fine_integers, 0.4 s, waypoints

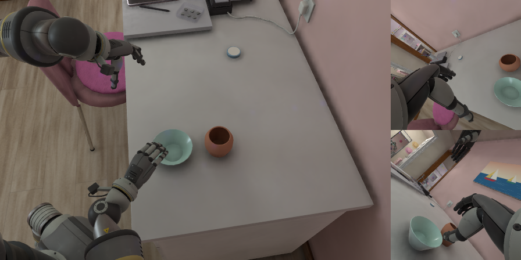R 474 -132 142, 71 5 -70, 69 7 72, 52, tips 12 7 105, 18 71 105, 3 71 105, -10 72 102, -24 74 92. L 561 -6 319, 0 0 -100, -100 0 0, 81, tips 13 10 103, 18 -89 104, 3 -90 105, -11 -90 102, -24 -88 86. Camera 239 -457 898, 42 32 -85, 59 -80 -1
47418,-13204,14169,16709,18411,7606,5216,1223,661,10484,1798,7137,10498,343,7135,10523,-1039,7203,10241,-2360,7397,9193,56073,-627,31877,22209,-22218,-4,8060,1265,1031,10331,1773,-8902,10426,336,-8952,10525,-1053,-9011,10210,-2358,-8790,8573

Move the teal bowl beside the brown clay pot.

done
